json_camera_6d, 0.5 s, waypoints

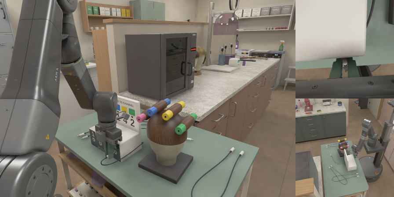R -156 226 745, -2 96 29, 76 20 -62, 10. Base. Camera 1327, -3 -94 -34
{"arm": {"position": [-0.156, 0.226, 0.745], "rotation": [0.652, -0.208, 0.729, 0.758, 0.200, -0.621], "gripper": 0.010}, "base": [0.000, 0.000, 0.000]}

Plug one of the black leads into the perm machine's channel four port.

{"arm": {"position": [-0.143, 0.219, 0.760], "rotation": [0.652, -0.207, 0.729, 0.758, 0.200, -0.621], "gripper": 0.000}, "base": [0.000, 0.000, 0.000]}
